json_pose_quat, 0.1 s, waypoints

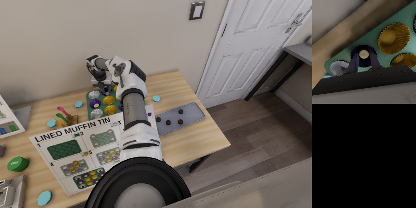R 907 123 30, 0 1 -100, -27 -96 -1, 31. Base. Head -16 52. Camera 242 -21 669, 59 -17 -79, -28 -96 0
{"arm": {"position": [0.907, 0.123, 0.030], "rotation": [0.003, -0.991, 0.134, 0.000], "gripper": 0.031}, "base": [0.000, 0.000, 0.000], "head": [-0.281, 0.908]}

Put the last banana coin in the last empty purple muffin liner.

{"arm": {"position": [0.907, 0.123, 0.031], "rotation": [-0.002, -0.991, 0.133, 0.000], "gripper": 0.028}, "head": [-0.270, 0.909]}
